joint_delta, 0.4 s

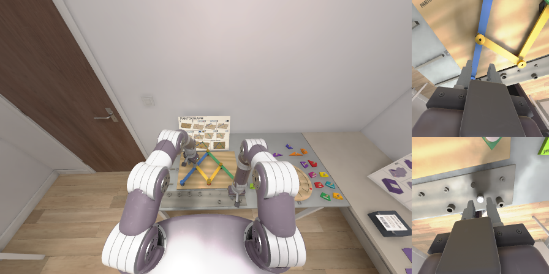R joints 0 50 53 84 -1 -8 1, 332 -187 45, 0 0 -100, 1 -100 0, 29. L joints -13 62 22 65 0 31 -22, 526 83 130, 1 0 -100, -57 -82 0, 37. Torso joints 879. Base. Camera 23 -2 962, 67 -1 -74, -2 -100 0

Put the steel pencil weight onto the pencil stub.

R499562495448500495501500 L500499500501500499500500 B500500500
